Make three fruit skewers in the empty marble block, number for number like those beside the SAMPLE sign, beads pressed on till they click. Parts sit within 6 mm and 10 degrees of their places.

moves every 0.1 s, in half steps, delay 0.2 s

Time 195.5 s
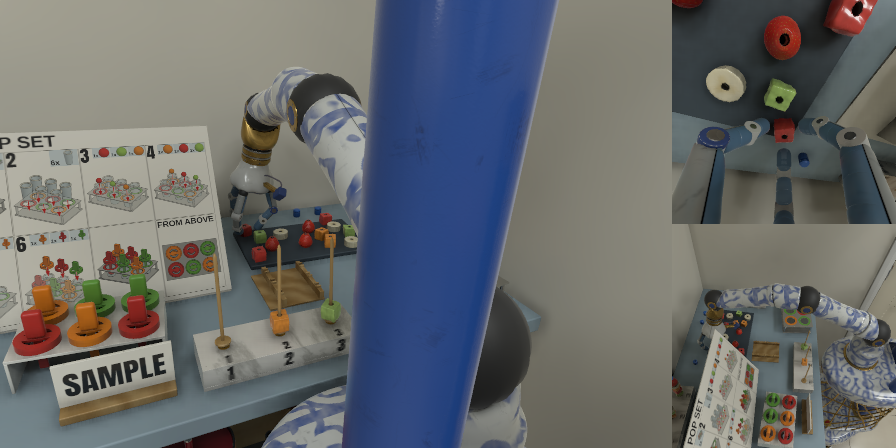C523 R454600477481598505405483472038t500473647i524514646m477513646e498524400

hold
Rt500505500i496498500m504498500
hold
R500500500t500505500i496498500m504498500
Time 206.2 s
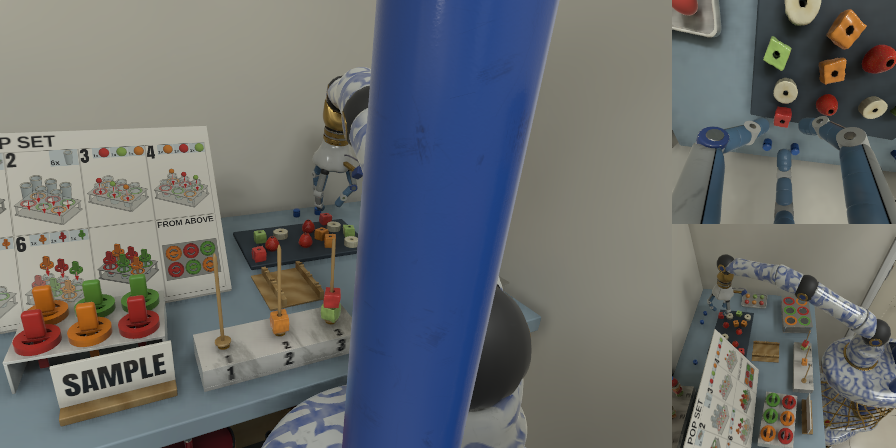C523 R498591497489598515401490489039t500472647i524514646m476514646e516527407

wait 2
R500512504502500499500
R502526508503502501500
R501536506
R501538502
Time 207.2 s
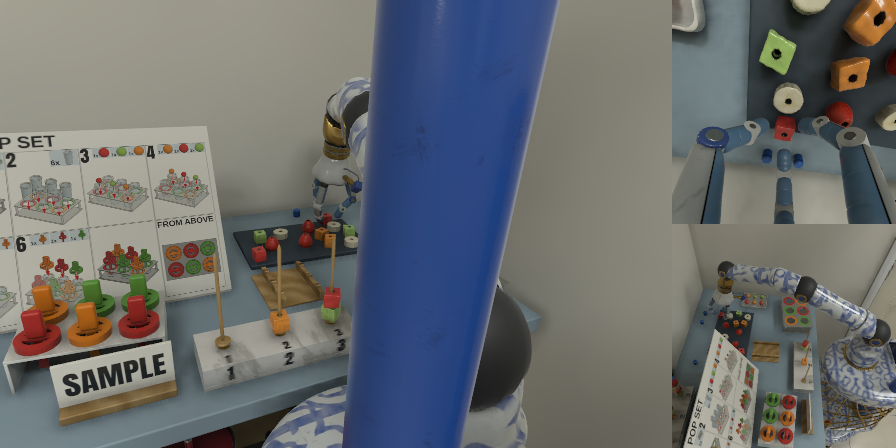C523 R498600499488598516401490490039t500472647i524514646m476514646e515529408

hold
R500500500t500505500i496498500m504498500
hold
Rt500505500i496498500m504498500
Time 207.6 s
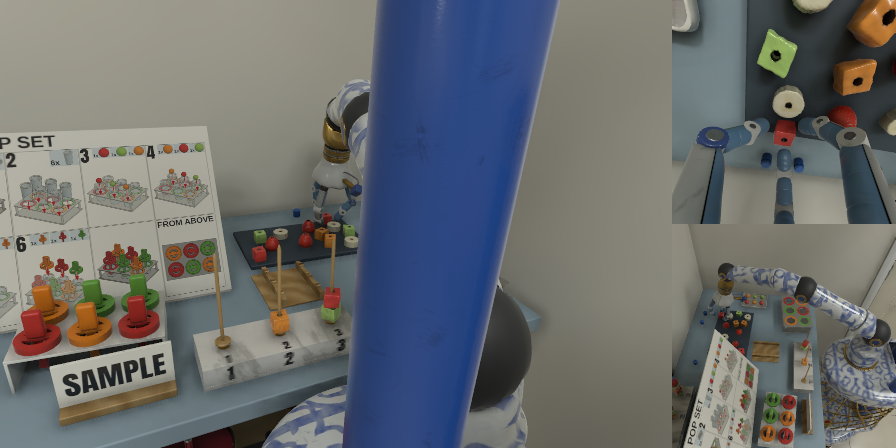C523 R498601499488598517401490490038t500473647i523513646m477514646e515529408

R500500500t500505500i496498500m504497500
Rt500505500i496498500
Rt500505500i496498500m504497500
Rt500500499i500499500m502499500
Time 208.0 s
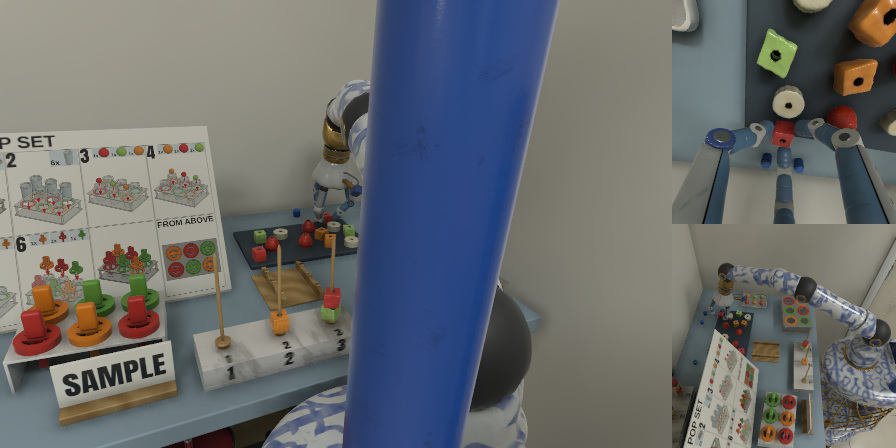C523 R498601499488598517401490490026t500480647i519511647m482511647e515529408

Rt500503498i496497498m504498498
hold
Rt500504499i495497498m504498498
hold
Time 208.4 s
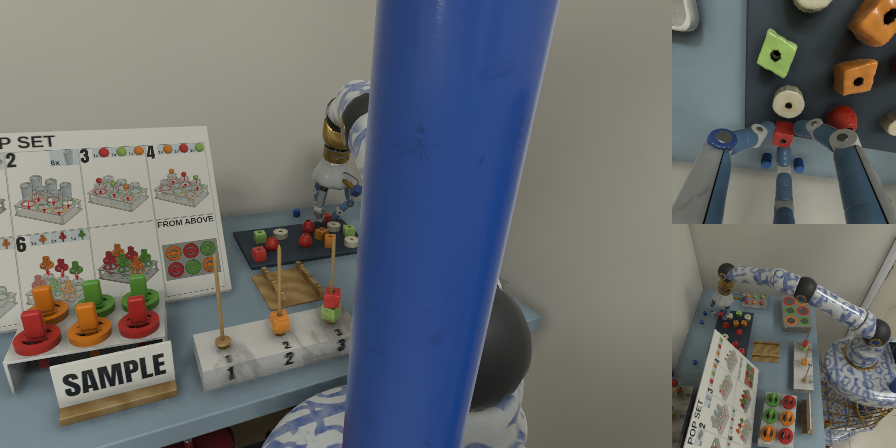C523 R498601499488598517401490490024t500481646i518510647m483510646e515529408

hold
R500476500
R499450498
R496424491
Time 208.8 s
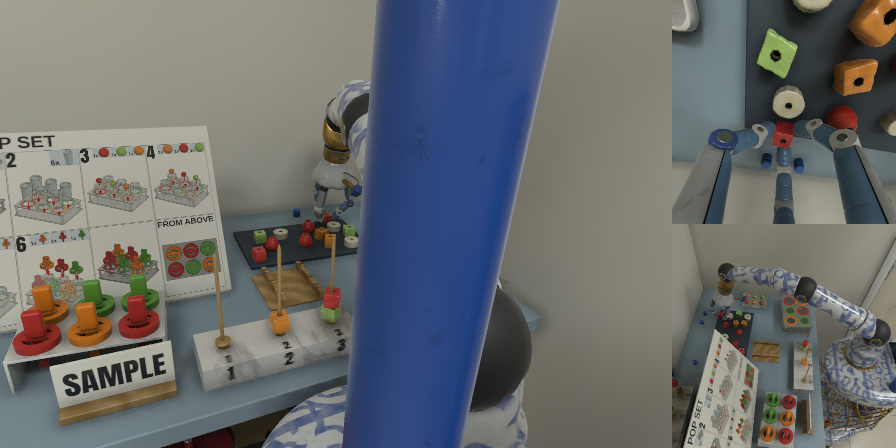C523 R498599499488598517401490490024t500481647i518510647m483510646e515529408

R490414480499500498500
R478416455499502498500e478430460
R468430431497504499500e469406437
R461444412497504499500
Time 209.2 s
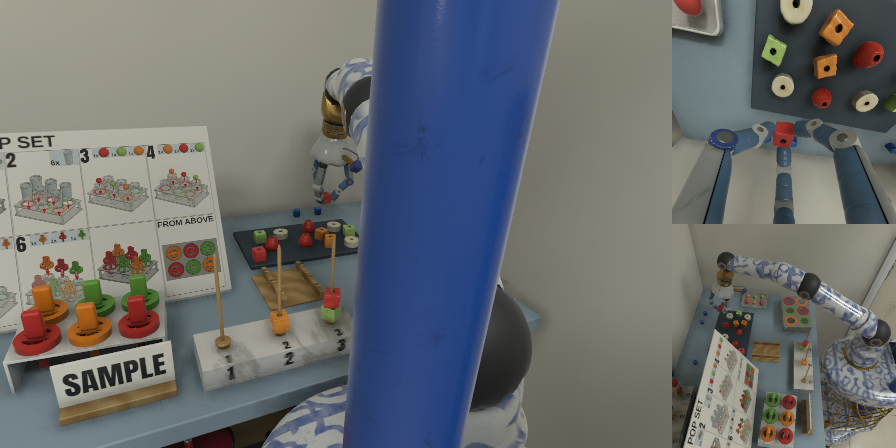C523 R496583494489598517401491490024t500481647i518510647m483510646e514520403

R461456406497504499500
R461464401496504497500
R462468399
R463472398497504499500
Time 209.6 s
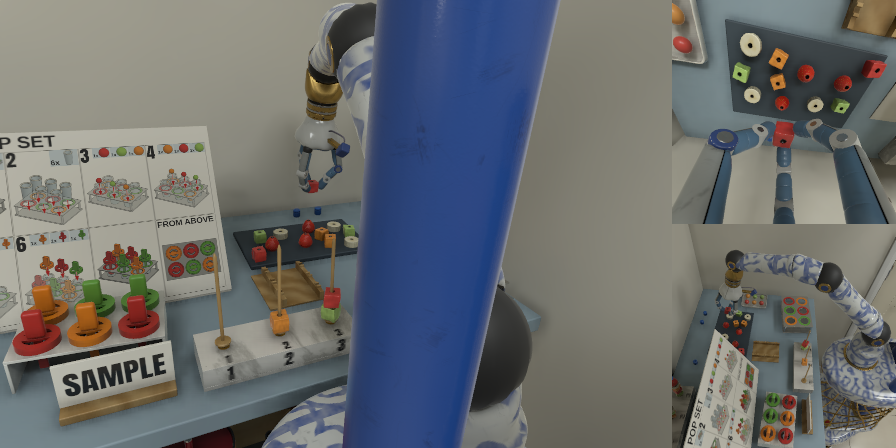C523 R488573475490598516401491494024t500481647i518510647m483510646e509500385

R466474399496504500500
R467474396496504500500
R467476396497504499500
R469476395497506499500
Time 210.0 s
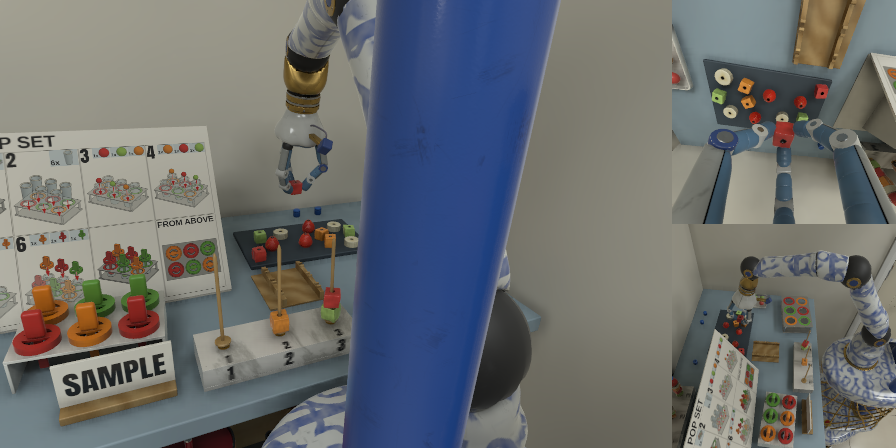C523 R481567454491598516400491497024t500481647i518510647m483510646e509487368

R470476394497506499500
R472478393
R474478392499504498500
R477478393500504500500
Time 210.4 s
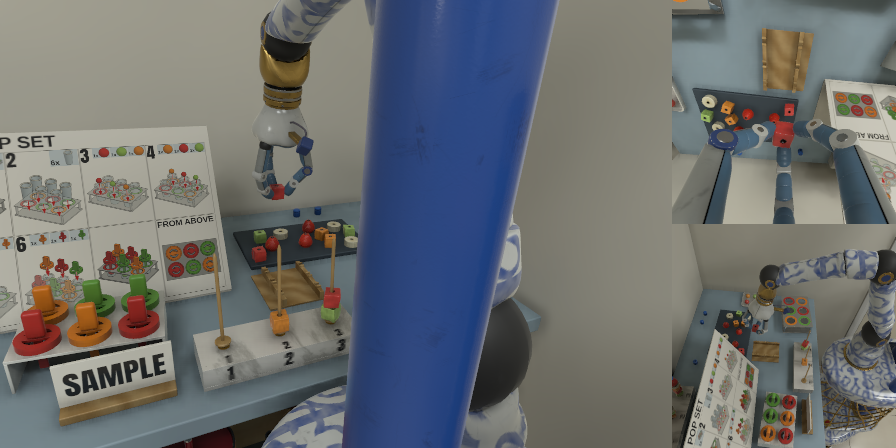C523 R475562431492598516400492500024t500481647i518510647m483510646e515479351

R477478393500504500500
R479476392498504501500
R480478392498504501500
R482478391500504500500
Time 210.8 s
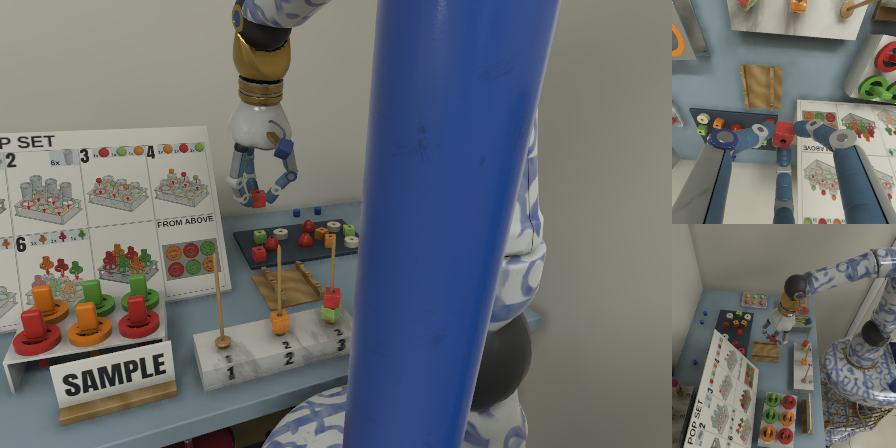C523 R471558409492598517400491503024t500481647i518510647m483510646e526476337

R483480393500504500500
R481480393
R481484398498502501500
R485488418
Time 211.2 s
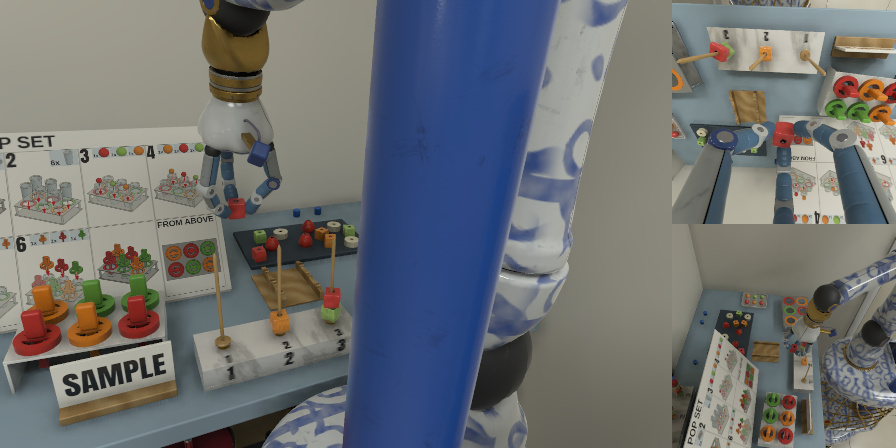C523 R468553386492598518401491506024t500481647i518510647m483510646e537476327

R489494445500500500500
R492498470
R496500487498500501500
hold
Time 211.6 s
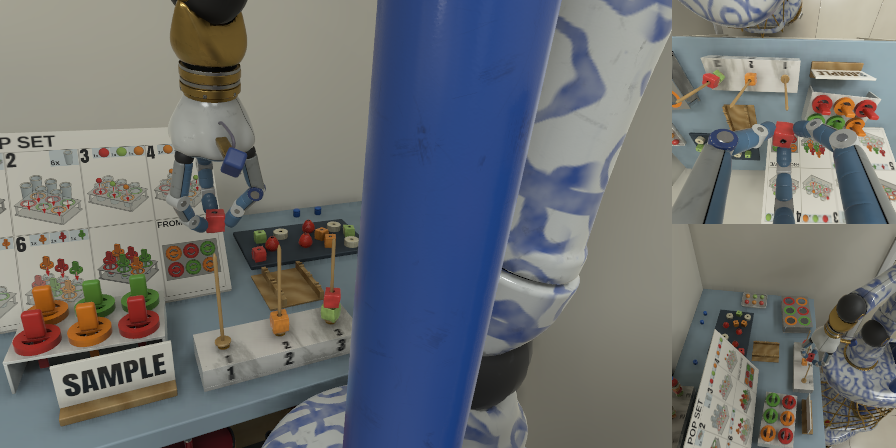C523 R465552374492598519401491506024t500481647i518510647m483510646e541476324

hold
hold
hold
hold
hold
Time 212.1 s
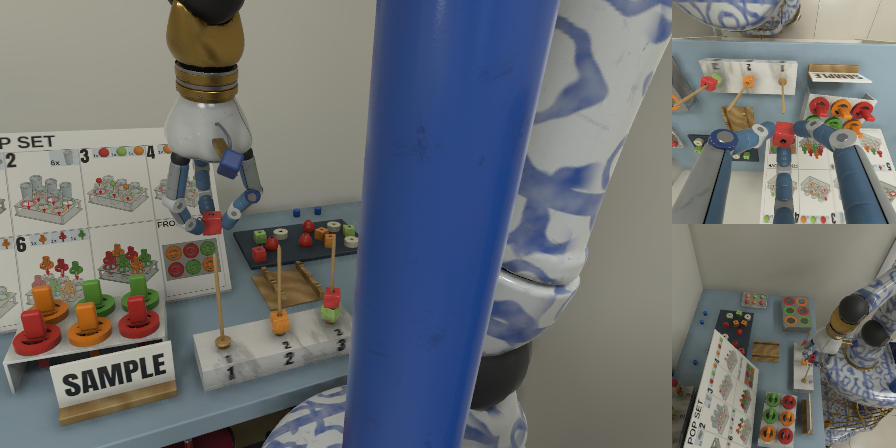C523 R465552373492598518401490506024t500481647i518510647m483510646e541476324

hold
R501516497
R502530495
R503534496
R502532499
R501530502
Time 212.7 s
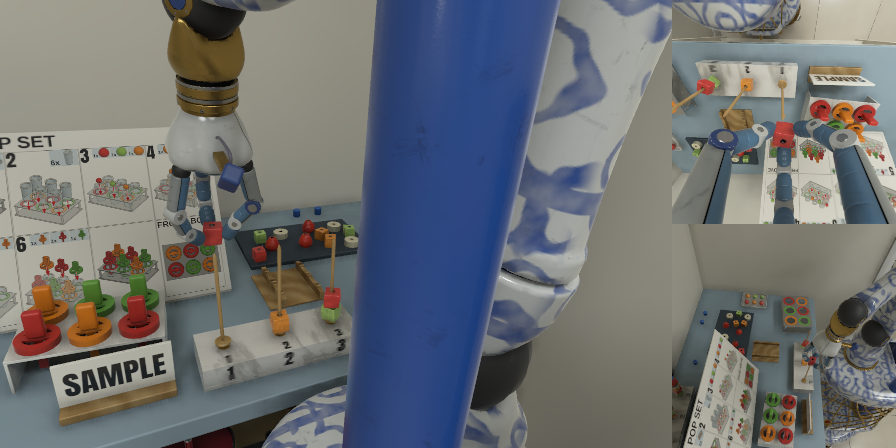C523 R465557373492598518401490506024t500481647i518510647m483510646e541476324

R501532502
R503550501
R503568501
R501580502
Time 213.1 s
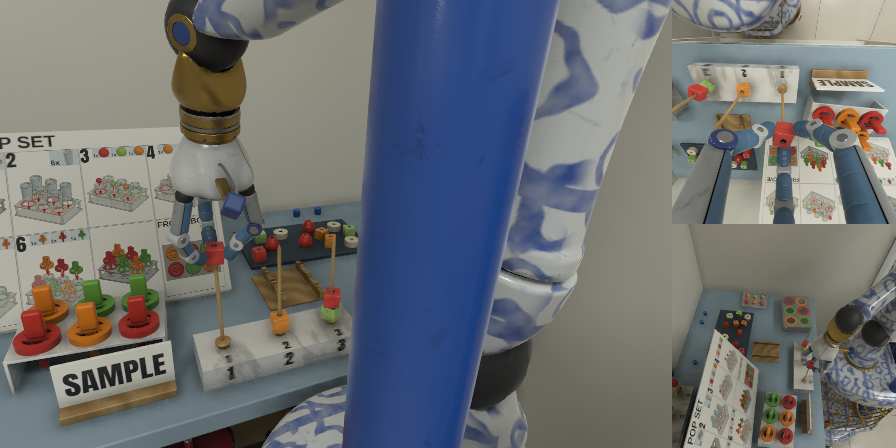C523 R466565373492598518401490506024t500481647i518510647m483510646e539476325

R503580501
R502564499
R502544499t500502499m502499499
R500522500t500501500i499499500m501500500
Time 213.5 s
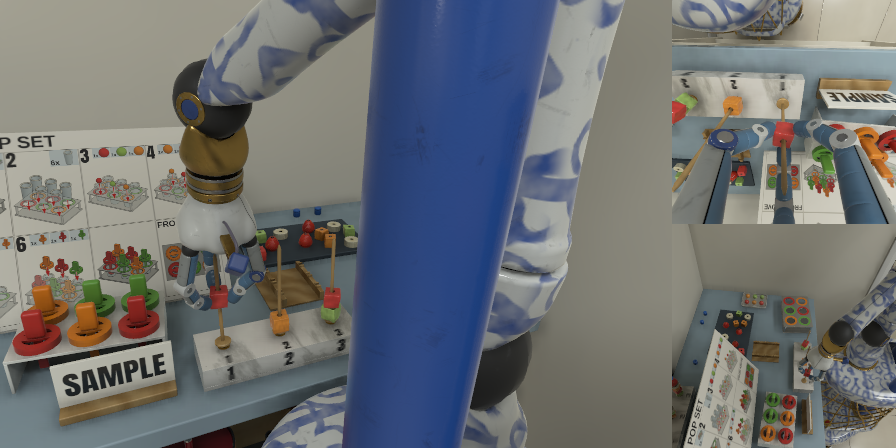C523 R466581373492598518401491507024t500481647i518510647m483510646e532475329

R500508500t500499500i501500500m499500500
Rt500499500i501501500m499501500
Rt500498500i502501500m498501500
Rt500497500i502501500m498501500
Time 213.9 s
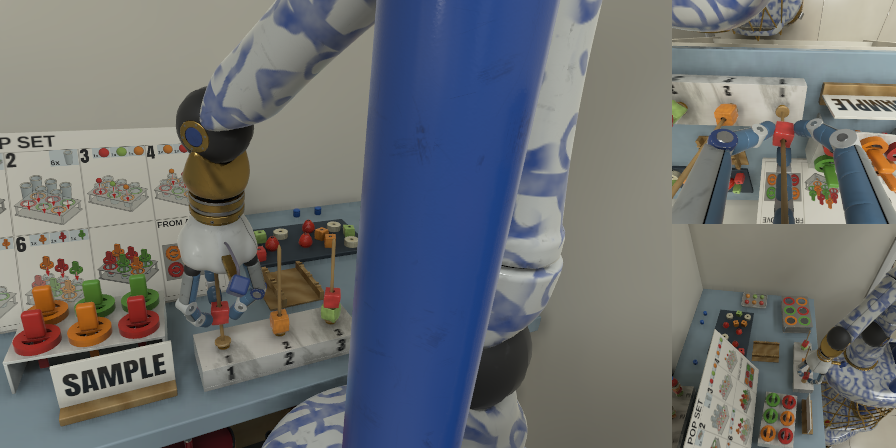C523 R466584373492598518401490507026t500480647i519511647m482510646e530475330

Rt500494500i505503500m495503500
Rt500491500i507504500m493504500
Ri505503500
hold
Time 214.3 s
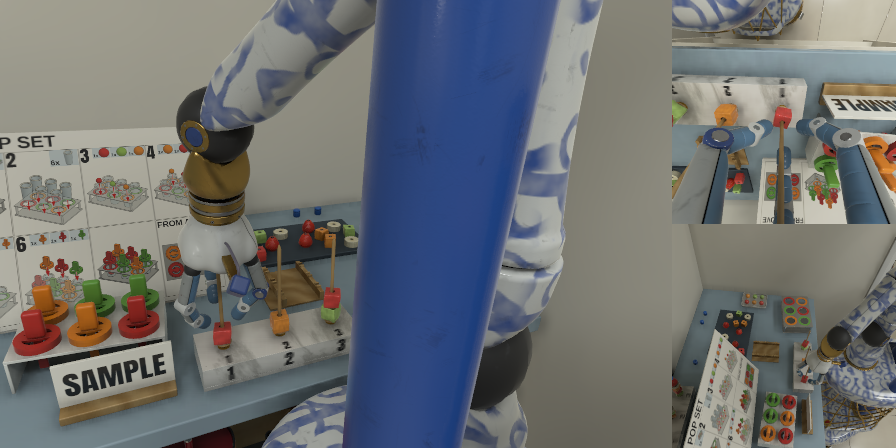C523 R466584373492598518401490507037t500474647i523514647m477513646e530475330

hold
hold
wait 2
R500476500
R500448500
